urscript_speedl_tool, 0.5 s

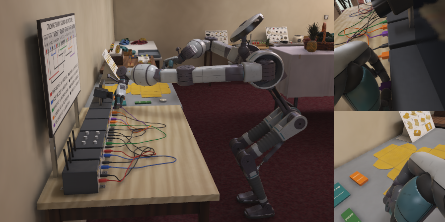R -34 519 2568, -51 79 -34, -57 -1 82, 0, tips 30 54 100, 26 60 154, 9 54 93. L -333 668 2165, -27 95 -12, -31 3 95, 3, tips 21 -44 132, 26 -78 136, 9 -56 79. Base. Camera 702, 0 30 95, 100 0 0

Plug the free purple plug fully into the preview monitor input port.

speedl(in_tool([0.000, 0.000, 0.000, 0.00, 0.00, 0.00]), a=5) # right
rq_move(255) # right
set_thumb([0.000, 0.000, 0.000]) # right
set_index([0.000, 0.000, 0.000]) # right
set_middle([0.000, 0.000, 0.000]) # right
speedl(in_tool([-0.010, -0.003, -0.005, 0.00, 0.00, 0.00]), a=5) # left
rq_move(255) # left
set_thumb([0.000, -0.001, -0.002]) # left
set_index([0.000, 0.000, 0.000]) # left
set_middle([0.000, 0.000, 0.000]) # left
set_base([0.001, 0.000, -0.001])
